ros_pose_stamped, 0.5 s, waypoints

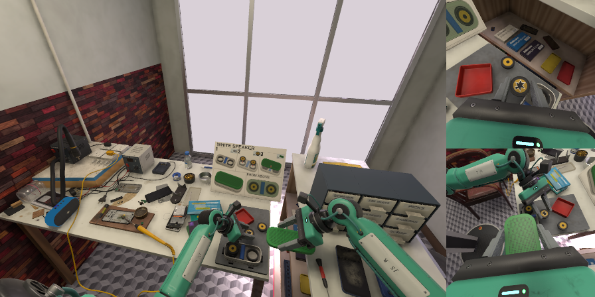R 575 57 238, -18 66 -73, 97 26 0, 71. L 643 189 89, 54 -54 -65, -71 -70 1, 43. Base. Camera 135 42 812, 76 40 -52, 46 -89 0
right_pose: {position: {x: 0.5748, y: 0.0573, z: 0.2378}, orientation: {x: -0.566, y: -0.738, z: -0.224, w: 0.291}}
right_gripper: {position: 0.0710}
left_pose: {position: {x: 0.6431, y: 0.1890, z: 0.0891}, orientation: {x: 0.838, y: -0.347, z: 0.388, w: 0.164}}
left_gripper: {position: 0.0431}
base: {forward: 0.0000, left: 0.0000, turn_left: 0.000}

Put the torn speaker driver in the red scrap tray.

right_pose: {position: {x: 0.5750, y: 0.0575, z: 0.2380}, orientation: {x: -0.566, y: -0.739, z: -0.223, w: 0.291}}
right_gripper: {position: 0.0615}
left_pose: {position: {x: 0.7216, y: 0.2488, z: 0.0784}, orientation: {x: 0.838, y: -0.347, z: 0.389, w: 0.162}}
left_gripper: {position: 0.0332}
base: {forward: 0.0000, left: 0.0002, turn_left: 0.000}
